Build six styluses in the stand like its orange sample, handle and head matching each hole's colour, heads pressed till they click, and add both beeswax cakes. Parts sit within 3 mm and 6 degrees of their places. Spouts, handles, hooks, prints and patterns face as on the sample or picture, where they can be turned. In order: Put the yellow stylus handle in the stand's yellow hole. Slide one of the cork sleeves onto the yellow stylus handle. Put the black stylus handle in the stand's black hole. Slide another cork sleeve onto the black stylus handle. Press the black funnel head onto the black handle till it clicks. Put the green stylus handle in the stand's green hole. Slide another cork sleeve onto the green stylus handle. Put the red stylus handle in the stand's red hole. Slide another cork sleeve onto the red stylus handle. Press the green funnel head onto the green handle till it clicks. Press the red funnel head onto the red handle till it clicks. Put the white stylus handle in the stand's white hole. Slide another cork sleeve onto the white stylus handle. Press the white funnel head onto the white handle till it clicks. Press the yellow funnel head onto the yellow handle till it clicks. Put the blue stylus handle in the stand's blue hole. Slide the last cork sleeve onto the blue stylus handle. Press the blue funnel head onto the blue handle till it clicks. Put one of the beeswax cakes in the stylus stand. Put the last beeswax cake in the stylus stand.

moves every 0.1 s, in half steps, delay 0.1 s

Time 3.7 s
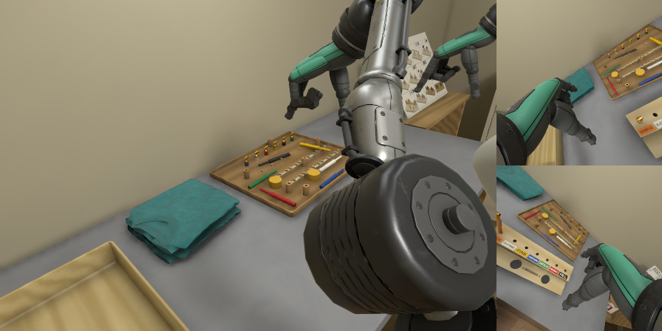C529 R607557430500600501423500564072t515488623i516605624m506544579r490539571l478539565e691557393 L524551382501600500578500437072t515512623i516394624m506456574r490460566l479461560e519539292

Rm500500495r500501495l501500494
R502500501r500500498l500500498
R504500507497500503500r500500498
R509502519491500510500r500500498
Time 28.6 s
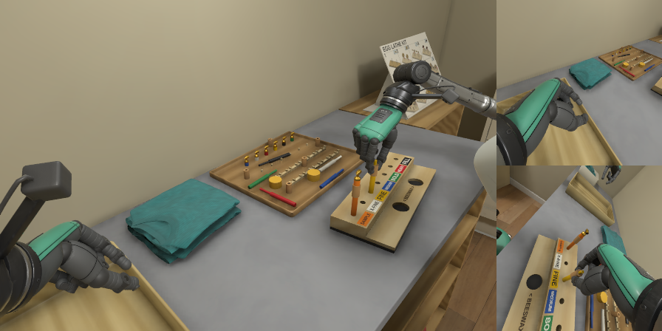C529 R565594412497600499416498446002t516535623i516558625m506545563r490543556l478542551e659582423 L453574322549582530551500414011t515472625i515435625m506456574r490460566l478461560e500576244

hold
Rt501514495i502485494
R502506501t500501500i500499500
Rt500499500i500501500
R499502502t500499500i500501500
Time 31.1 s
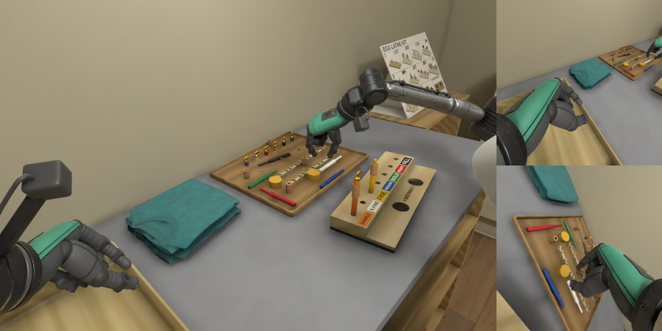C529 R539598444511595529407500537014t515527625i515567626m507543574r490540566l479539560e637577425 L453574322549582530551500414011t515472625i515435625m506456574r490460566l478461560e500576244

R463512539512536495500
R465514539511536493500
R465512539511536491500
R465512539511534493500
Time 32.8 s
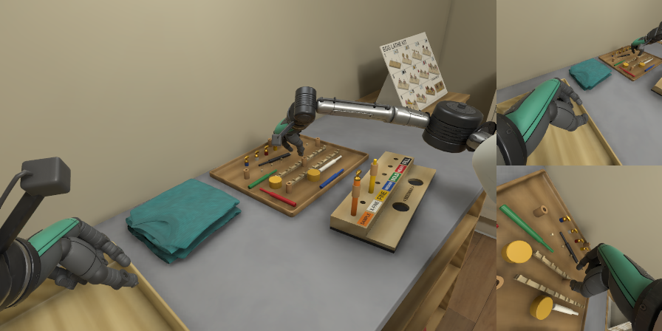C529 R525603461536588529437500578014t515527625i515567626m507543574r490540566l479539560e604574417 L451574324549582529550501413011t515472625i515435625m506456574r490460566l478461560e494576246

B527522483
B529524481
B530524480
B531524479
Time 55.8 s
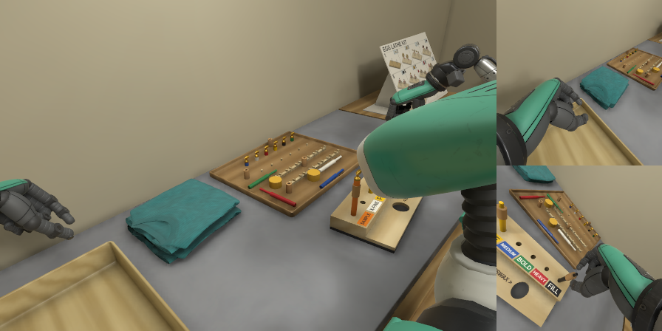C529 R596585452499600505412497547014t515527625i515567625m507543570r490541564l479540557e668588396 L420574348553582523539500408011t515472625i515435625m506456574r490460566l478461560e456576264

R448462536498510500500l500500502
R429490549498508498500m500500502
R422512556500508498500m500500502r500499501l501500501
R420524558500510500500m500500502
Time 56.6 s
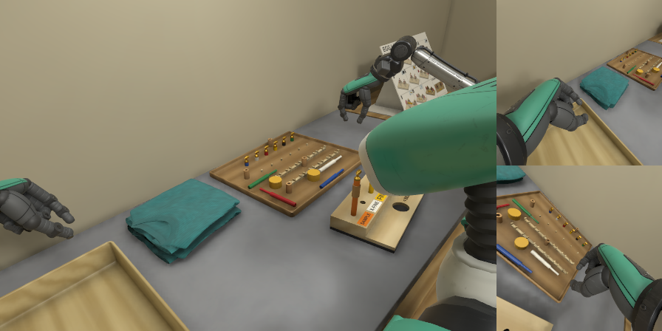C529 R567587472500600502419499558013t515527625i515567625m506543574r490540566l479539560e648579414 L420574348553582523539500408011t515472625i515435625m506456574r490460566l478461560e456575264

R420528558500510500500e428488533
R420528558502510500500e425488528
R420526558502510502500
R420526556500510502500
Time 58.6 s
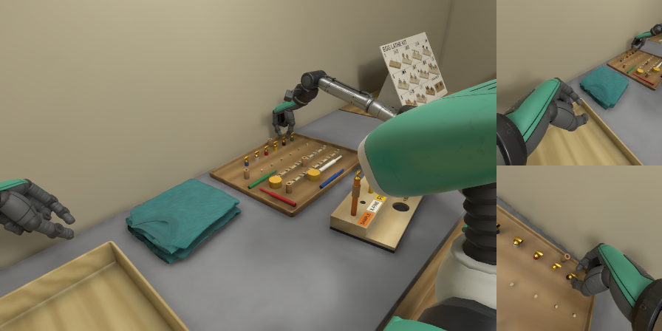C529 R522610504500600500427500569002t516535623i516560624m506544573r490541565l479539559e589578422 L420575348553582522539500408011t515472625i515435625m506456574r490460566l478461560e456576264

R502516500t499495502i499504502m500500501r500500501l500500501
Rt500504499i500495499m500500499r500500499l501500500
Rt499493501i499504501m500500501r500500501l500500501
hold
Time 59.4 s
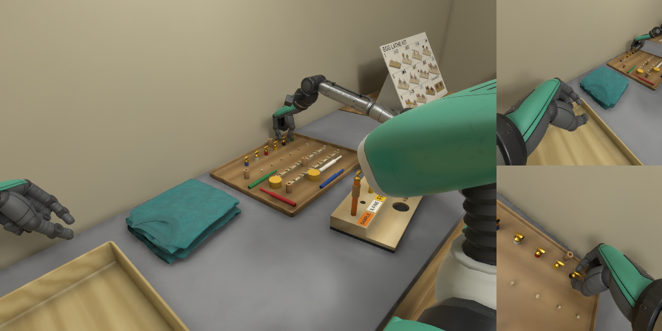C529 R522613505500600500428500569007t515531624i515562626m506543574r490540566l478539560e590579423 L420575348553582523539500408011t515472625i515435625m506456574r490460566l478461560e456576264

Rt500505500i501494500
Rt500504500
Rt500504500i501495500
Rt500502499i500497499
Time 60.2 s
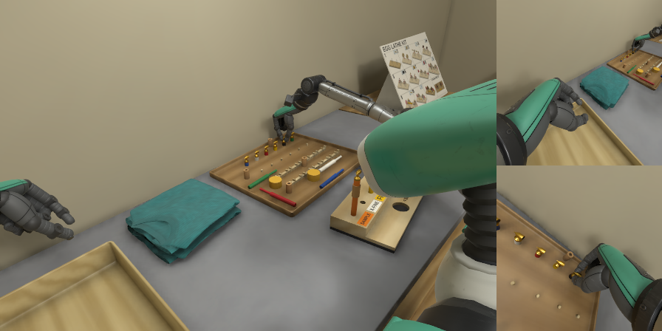C529 R522612504500600500427500569000t515537624i516555625m506544572r490540564l479539558e590579423 L420575348553582522539500408011t515472625i515435625m506456574r490460566l478461560e456576264

R516466486t501509497i501492498m500500497r500500497l501500497e538482506
R530464476m500500497
R553466462m500500497r500500497l500501498
R571466451m500500497l500500498
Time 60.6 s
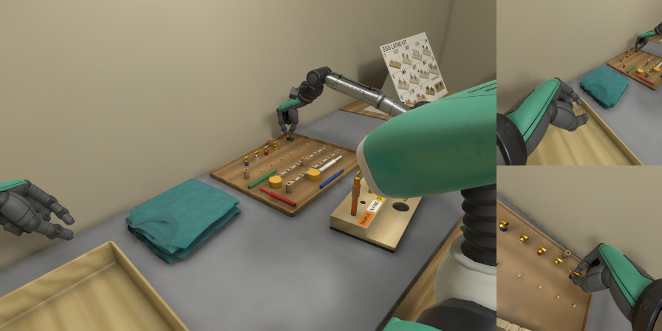C529 R527605501500600501428499569000t515538624i516555626m506544569r490540561l479539555e598576424 L420575348553582523539500408011t515472625i515435625m506456574r490460566l478461560e456576264

R582466442
R584464441m500500497r500501497l500501498
R584462441498498500500
R585462439e593498474
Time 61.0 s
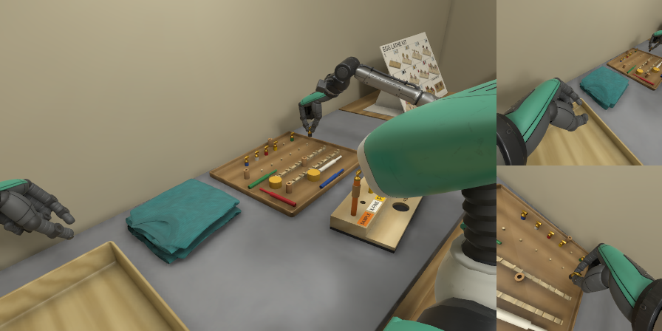C529 R544598489499600501428499569000t515538624i516555626m506544565r490540558l479540553e623577424 L420574348553582523539500408011t515472625i515435625m506456574r490460566l478461560e456576264

R585462439498496500500m500501498r500501499l500501499
R585464441498496500500
R585462441498494500500
R585462441r499501499
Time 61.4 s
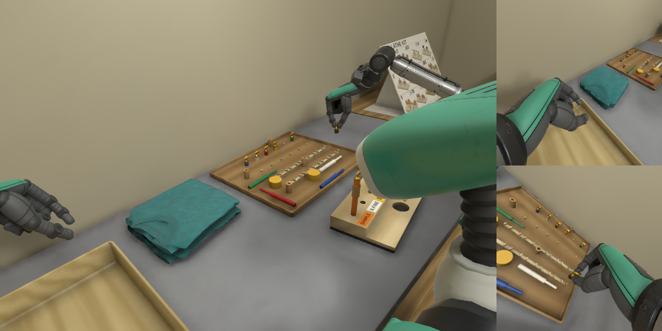C529 R564590474499600501426499567000t515538624i516555626m506545563r490542557l478541551e645579415 L420574348553582523539500408011t515472625i515435625m506456574r490460566l478461560e456576264

R587462441498496498500
R586462441498494498500
R585462441
R582464442498496500500
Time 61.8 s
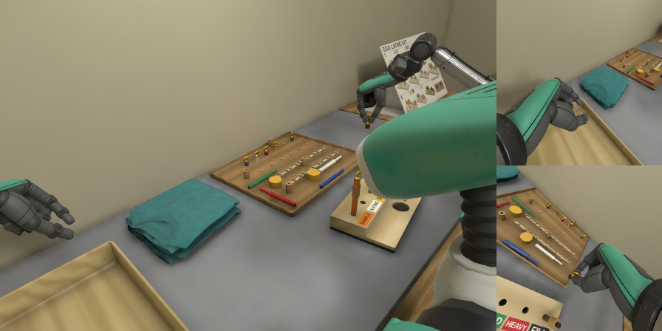C529 R580583463500600501424499565000t515538624i516555626m506545563r490542556l478541551e655582409 L420575348553582523539500408011t515472625i515435625m506456574r490460566l478461560e456576264

R575466447498496500500
R564472458498496500500
R541492474
R518510487
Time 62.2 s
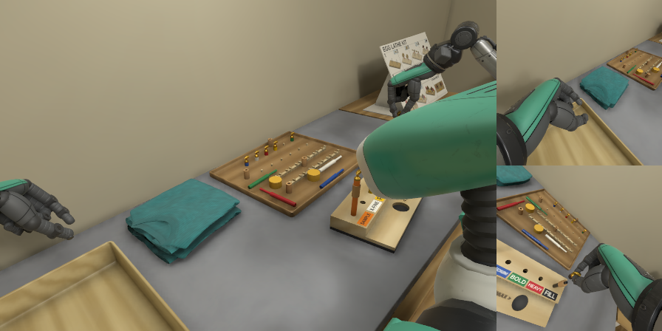C529 R595578452499600501422499563000t515538624i516555626m506545563r490542556l478541551e664586400 L420574348553582523539500408011t515472625i515435625m506456574r490460566l478461560e456576264

R507512495
hold
hold
R500500500500502502500
R502502500501508504500
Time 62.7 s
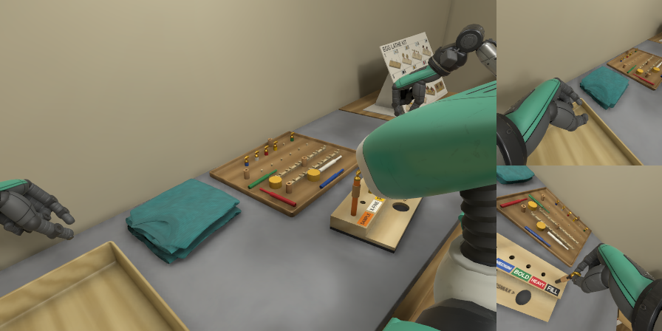C529 R596579451499600500422499563000t515538624i516555626m506545563r490542556l478541551e666587399 L420575348553582523539500408011t515472625i515435625m506456574r490460566l478461560e456576264

R504502501503512509500
R506504501505514509500
R504508501503510507500
R502508500
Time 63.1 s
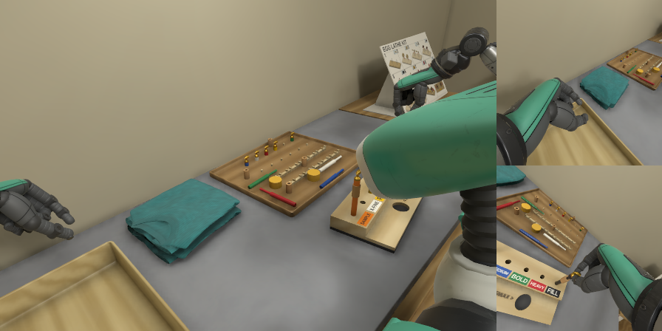C529 R597581452494600503428494570000t515538624i516555626m506545563r490542556l478541551e668588395 L420574348553582523539500408011t515472625i515435625m506456574r490460566l478461560e456576264

R500508502
R500506500
R500506500
R500504500500502500500
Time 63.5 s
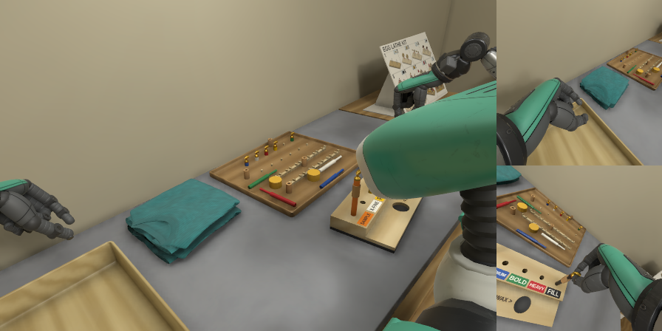C529 R597582452493600503429494570000t515538624i516555626m506545563r490542556l478541551e669589395 L420575348553582523539500408011t515472625i515435625m506456574r490460566l478461560e456576264

hold
R500502498500500500500
hold
hold
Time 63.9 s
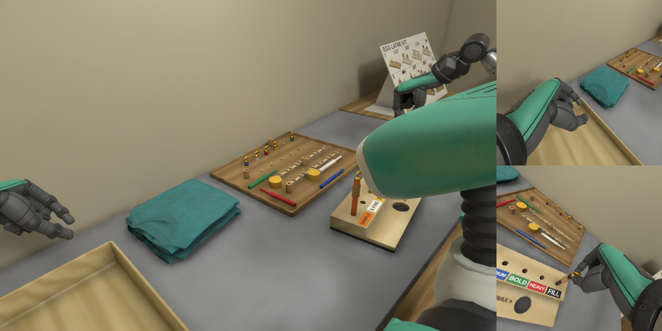C529 R597583452493600503429493570000t515538624i516555626m506545563r490542556l478541551e669589394 L420575348553582523539500408011t515472625i515435625m506456574r490460566l478461560e456576264

R500502500t501509497i502490496r500501500
R500506502t501512496i502487495
R500508502t501513496
R500510500i502487495
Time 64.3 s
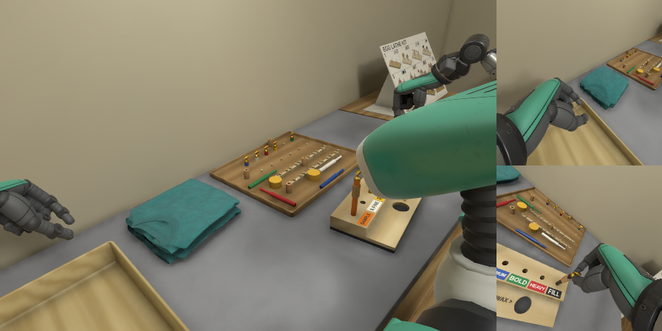C529 R597583452493600503429493570000t515538624i516554625m506545563r490543556l478541551e669589394 L420574348553582523539500408011t515472625i515435625m506456574r490460566l478461560e456576264

R502514500
R502518500
R500518500
R500522500
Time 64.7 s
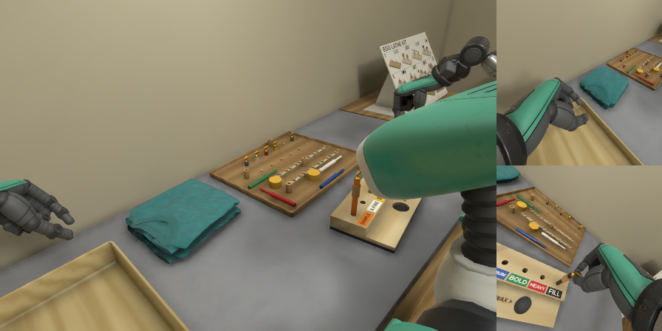C529 R597584451493600503429492570000t515539624i516554625m506545563r490543556l478541551e670589393 L420574348553582523539500408011t515472625i515435625m506456574r490460566l478461560e456576264

R500526502
R499528504t502510497i502489496e505512497
R499530504t502511496i502488495
hold
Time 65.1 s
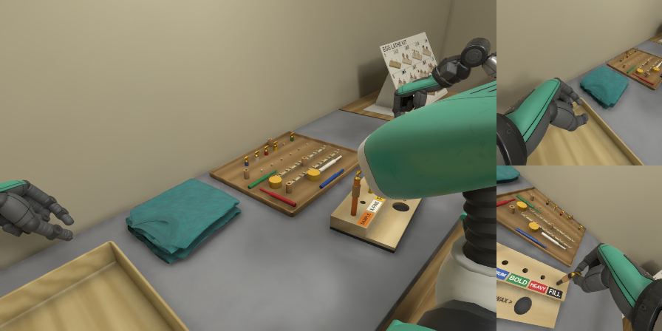C529 R597584451492600504429492570000t514539624i516554625m506545563r490543556l478541551e670590393 L420574347553582523539501408011t515472625i515435625m506456574r490460566l478461560e456576264

R502530502
Rt501507498i501491497m500500501
R501526504t501504499i501493498m500500502r500499502l501499501
R501524504m500499503l501499502
R499518504
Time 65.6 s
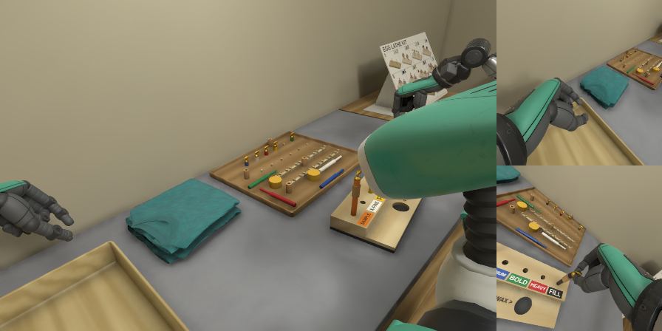C529 R597584451492600504429492570000t514540623i516556625m506545564r490543557l478541552e670590393 L420575347553582523539500408011t515472625i515435625m506456574r490460566l478461560e456576264

R500512502m500499503r500500502l500500502
R502508502
R502504502
R500500502t501507498i501492497
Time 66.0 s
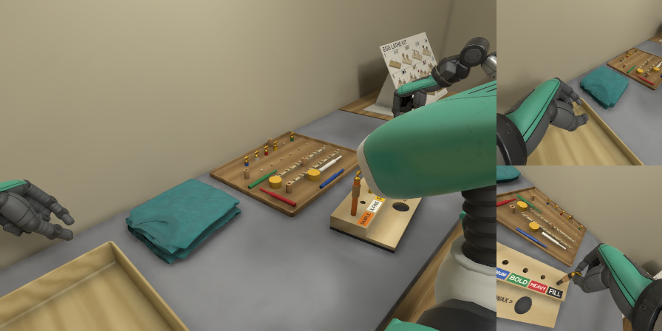C529 R597584451493600503429493570000t515539623i516555625m506544567r490542559l478541554e669590394 L420575348553582523539500408011t515472625i515435625m506456574r490460566l478461560e456576264

R500500502
R500500500t501509498i501491497m500501499r500500499l501500499
Rt502510497i502490497m500501498r500500498
Rt501507498i501492498m500500497r500501497l500501498
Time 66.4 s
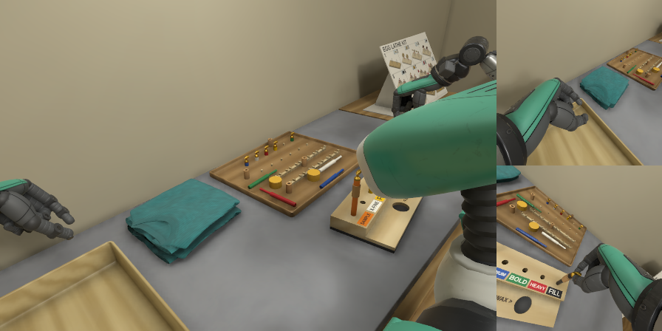C529 R597584452493600503429494570000t515539624i516555625m506544568r490542560l478541554e669590394 L420574348553582523539500408011t515472625i515435625m506456574r490460566l478461560e456576264

Rt501505498i501494498m500500498
Rr500500499
hold
R500502500t501504499i501496499m500500501r500499501l501499501
R500506500t501503499i501497499r500500502
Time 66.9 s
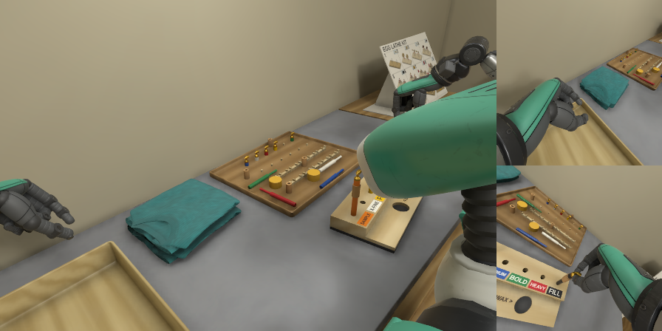C529 R597584452493600503429493570000t515538624i516555625m507544565r490542557l478541552e669590394 L420574348553582523539500408011t515472625i515435625m506456574r490460566l478461560e456576264

R500508500m500500502r500500502l501499502
Rr500500502
Ri500496499m500500502
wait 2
R500508500503502496500t501506499i501493498
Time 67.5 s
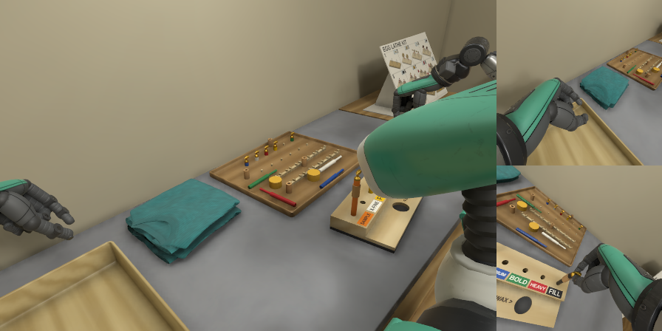C529 R597584452493600503429493570000t515538624i516555626m507544568r490542560l479540554e669590394 L420574348553582523539500408011t515472625i515435625m506456574r490460566l478461560e456576264

R500508500507504493500l500500501
R500508498511506492500t501507498r500499501
R498510498514508490500
R498516500
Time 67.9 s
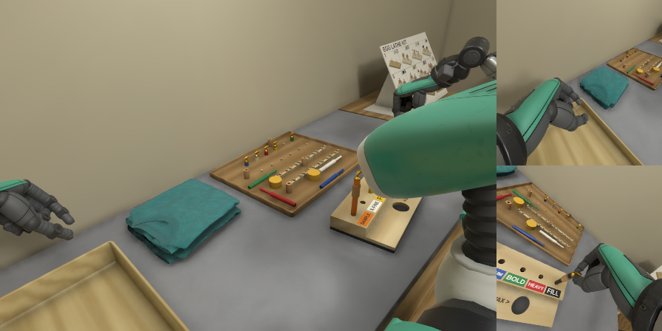C529 R597584451497600509431492572000t515539624i516555626m507544568r490542560l478540555e670590393 L420574348553582523539500408011t515472625i515435625m506456574r490460566l478461560e456576264

R500520500503504496500t501507498i501491497
R502524500t502508497i502490496r500501499l501500499
R502528502
R499530504i502489496m500500498r500501498
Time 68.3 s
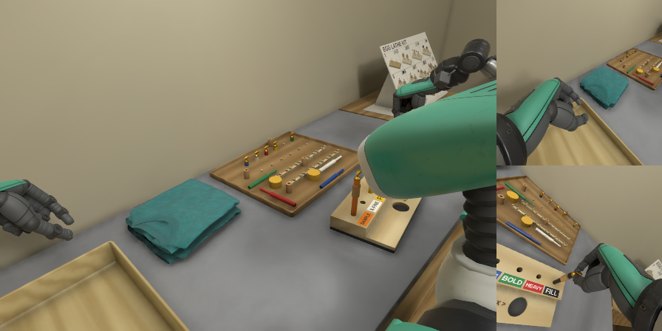C529 R597584451499599514433489574000t514540623i516556626m507544568r490541561l479540555e670590392 L420574348553582523539501408011t515472625i515435625m506456574r490460566l478461560e456576264

R499532504t502504499i501492497m500500499r500500499
R500534502
R502528502
Ri501492498m500499501r500500501l500500501
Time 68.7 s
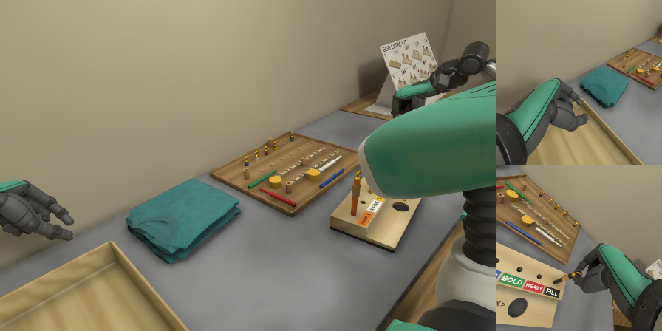C529 R596586451499599514433489574000t513540623i516556625m507544567r490542560l479540554e671590392 L420575348553582523539500408011t515472625i515435625m506456574r490460566l478461560e456576264

hold
R501524504
R501522504
R501518504
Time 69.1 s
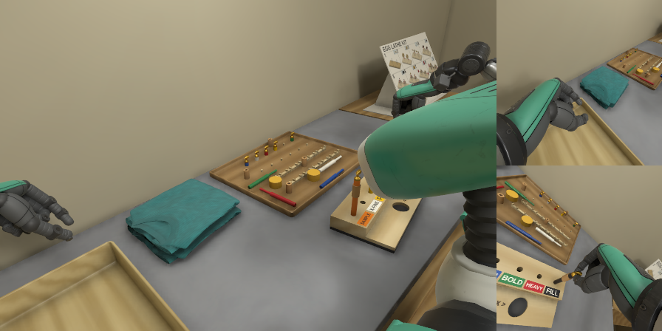C529 R597586451499599514433489574000t513539623i516556626m507544568r490542561l479540555e671590391 L420575347553582523539500408011t515472625i515435625m506456574r490460566l478461560e456576264

R500514502
R500508502
R500504502
R502500502
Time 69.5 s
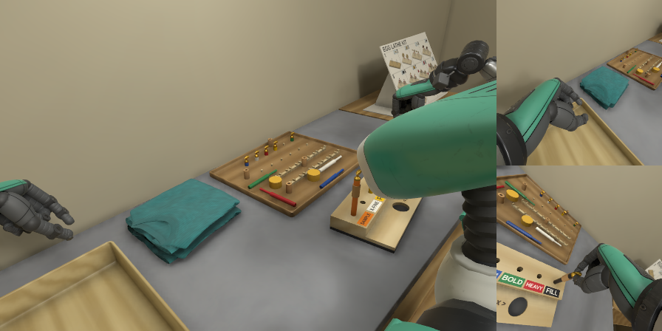C529 R596585451500599513433490574000t514539623i516555626m507544568r490542561l479540555e670590392 L420575348553582523539500408011t515472625i515435625m506456574r490460566l478461560e456576264

R502496500t502507498i501492497
R500494500t502509498i502491497l500500499
R500494500t502510497i502490496m500501498r500500498
Rt501507498i501494498r499500497l500501498
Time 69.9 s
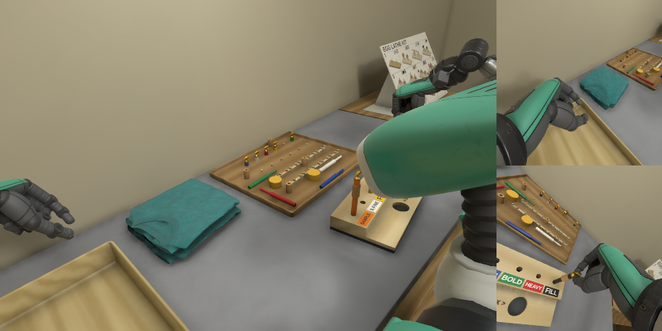C529 R597584452500599513433491574000t514538624i517555625m507544568r490542561l478540555e670590393 L420574348553582523539500408011t515472625i515435625m506456574r490460566l478461560e456576264

Rm500500497l500501498
Ri501493498m500500498r500501498
Rm500500498l500500499
Rt501505499i501493498r500501499
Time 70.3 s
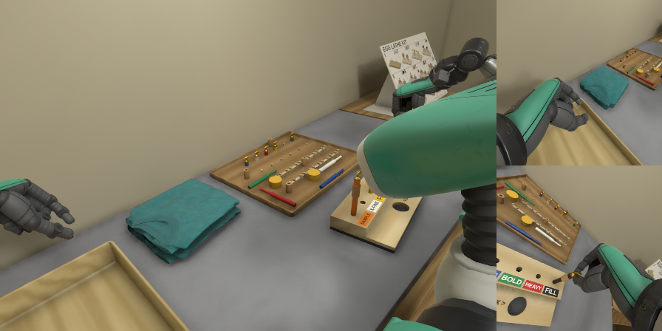C529 R597584452500599513433491574000t514539624i516555626m507544565r490542558l478541553e670589393 L420574348553582523539500408011t515472625i515435625m506456574r490460566l478461560e456576264

R500504500500498500500t501504499i501495498
R500506500t501503499i500496498m500500502r500499501l501500501
R500506498i500497499r500499502
Rm500500503r500499503l501499502
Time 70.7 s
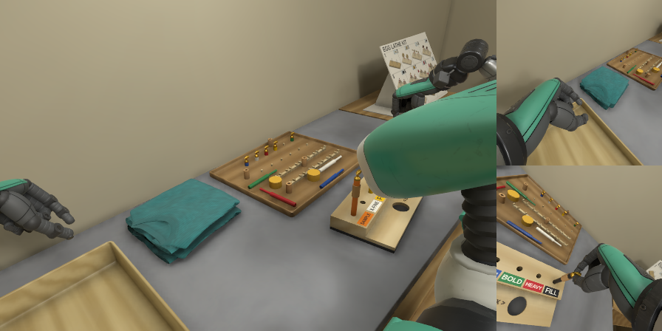C529 R597585452500599513432491573000t514538624i516556625m507544566r490542558l478541553e670590393 L420574348553582523539500408011t515472625i515435625m506456574r490460566l478461560e456576264

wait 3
R500500500t500502499
Rt500501500i500499500
R500498500t500499500i500501500
R502496500t500499500i500502500
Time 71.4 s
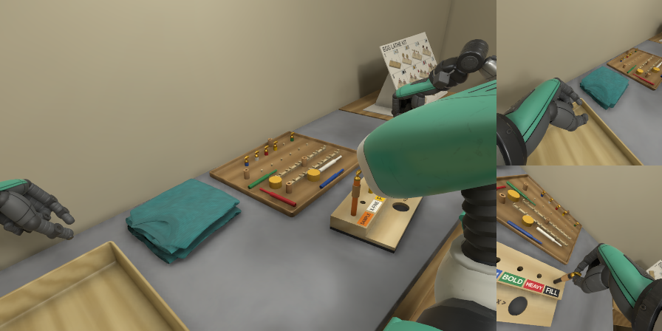C529 R597585451500599513432491573000t514538624i516556626m507544567r490541560l479540554e670590393 L420574348553582523539500408011t515472625i515435625m506456574r490460566l478461560e456576264

R500484498t500498500i500502500
R496474497t500498500i499503500
R474474498496498501500t501494500i499507500m500500501r500500501l500500501
R450484498493498505500t501494500m500499503r500500502l500500502
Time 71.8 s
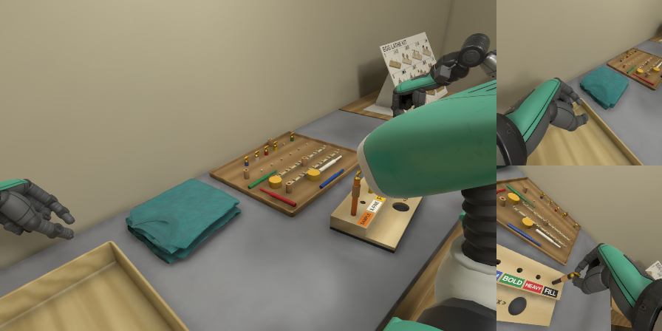C529 R595581451500599511432491573003t514535624i516560626m507544568r490541560l479540554e668588396 L421574348553582523539500408011t515472625i515435625m506456574r490460566l478461560e456576264

R425504500489498508500m500498504r500500503l500500503
R407522499486498510500m500499504r500500503
R399530500486498512500
R396532502486496512500m500500502r500500502l500500502
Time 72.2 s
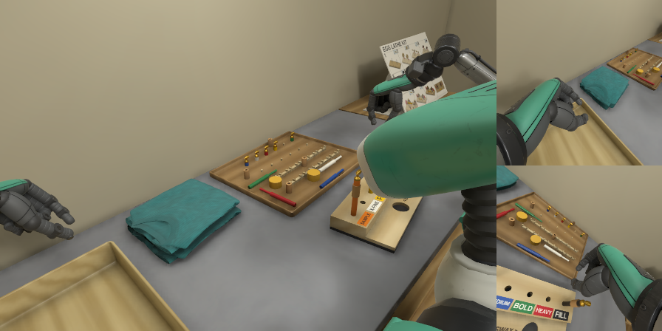C529 R575584451493600502431494573009t515530624i515564626m507543572r490541564l478540557e661584404 L420575348553582523539500408011t515472625i515435625m506456574r490460566l478461560e456576264

R398532502486496512500m499500502
R399530500486498512500
R397530500486498512500r500499501l501499501e450486536
R396532502486498514500e448486536
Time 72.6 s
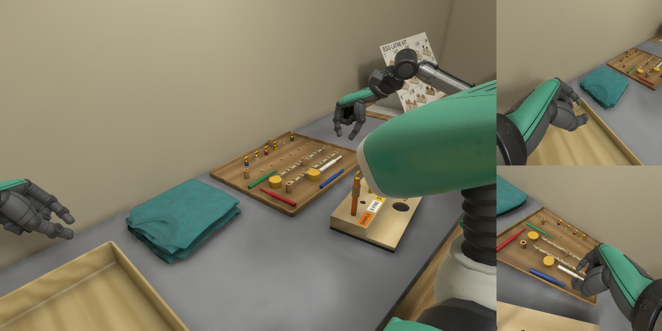C529 R553591451485598490430496571009t515530624i515564626m506543574r490541565l478540559e650581413 L420574348553582522539500408011t515472625i515435625m506456574r490460566l478461560e456576264

R396532502486498514500r500499501e444484534
R398532502486498512500
R396530502486498512500
R396530502486498512500
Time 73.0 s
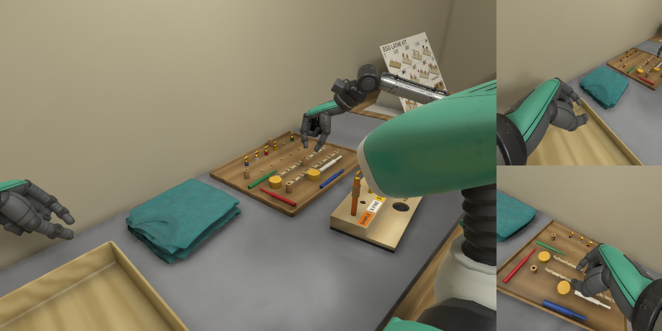C529 R533596451478596480429498570009t515530624i515564626m506543574r490540566l479539560e640578418 L420575348553582522539500408011t515472625i515435625m506456574r490460566l478461560e456576264

R398530502486498512500
R400530502486498512500
R409528502488500512500
R425524500490500511500
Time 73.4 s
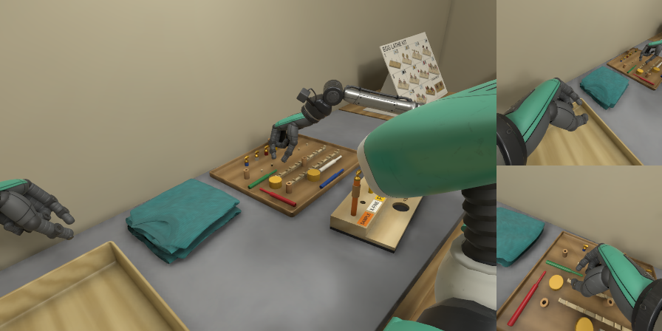C529 R511603450472591469428501569009t515530624i515564626m506543574r490540566l479539560e623579424 L420575348553582523539500408011t515472625i515435625m506456574r490460566l478461560e456576264

R453524501495500507500
R480524501497500504500
R496516501
Re504494499
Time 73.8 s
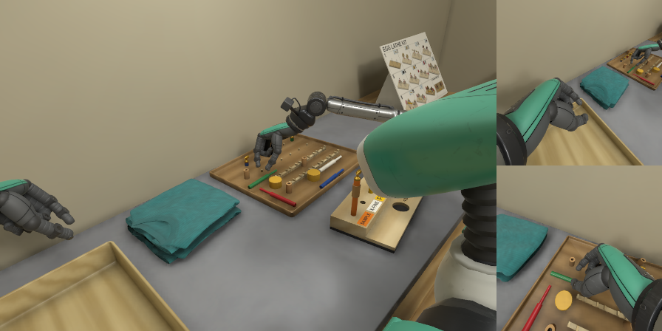C529 R501608450468588465427501569009t515530624i515564626m506543574r490540566l479539560e615582425 L420575348553582523539500408011t515472625i515435625m506456574r490460566l478461560e456576264

hold
hold
R500512500
R500524500502502502500
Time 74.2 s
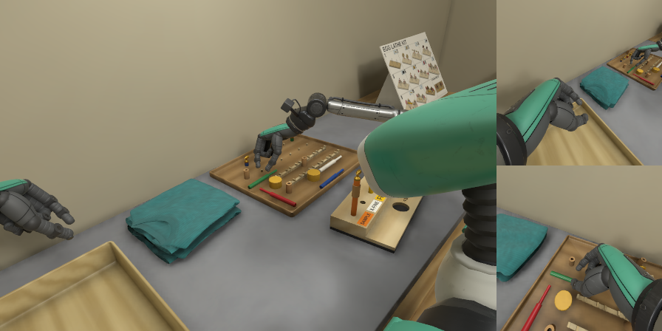C529 R502609450468588466427500569009t515530624i515564626m506543574r490540566l479539560e615581425 L420574348553582523539500408011t515472625i515435625m506456574r490460566l478461560e456576264

R502530500
R502526500
R500522498
R500516498
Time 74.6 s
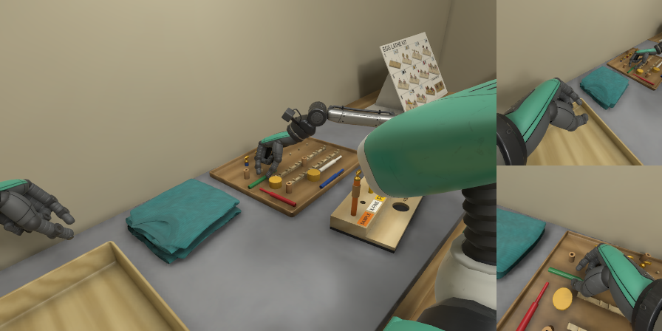C529 R502615451467588466428499569009t515530624i515564626m506543574r490540566l479539560e616584425 L420575348553582523539500408011t515472625i515435625m506456574r490460566l478461560e456576264

hold
hold
Ri500499499
Rt500500501
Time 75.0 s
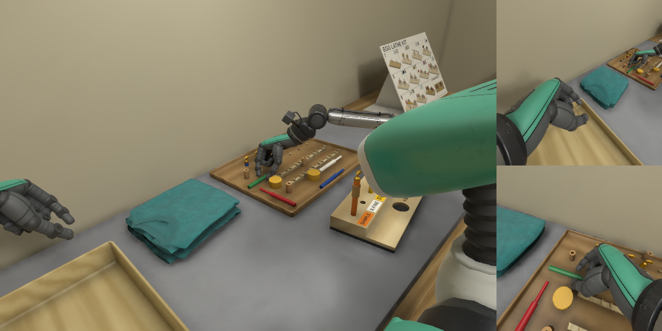C529 R502616450467588467428499569009t515530624i515564626m506543574r490540566l479539560e616584425 L420574348553582523539500408011t515472625i515435625m506456574r490460566l478461560e456576264

hold
hold
Rt500499500
hold
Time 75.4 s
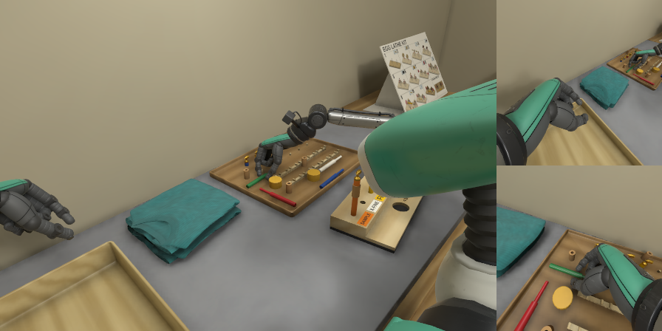C529 R502616451467588466428499570008t515531625i516563625m506543574r490540566l479539560e616584425 L420575348553582523539500408011t515472625i515435625m506456574r490460566l478461560e456576264

hold
Rt499499500
hold
Rt499502500i500499500
R498504500t499504500i500497500
hold
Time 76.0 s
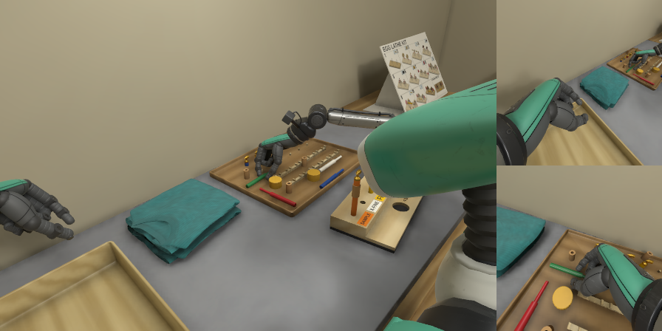C529 R502616451467588466428499569007t515531624i516562625m506543574r490540566l479539560e616584425 L420574348553582523539500408011t515472625i515435625m506456574r490460566l478461560e456576264

Rt500505500i500497501
Rt499505500i500497501
Rt499505500i500496500
Rt499506500i501493500
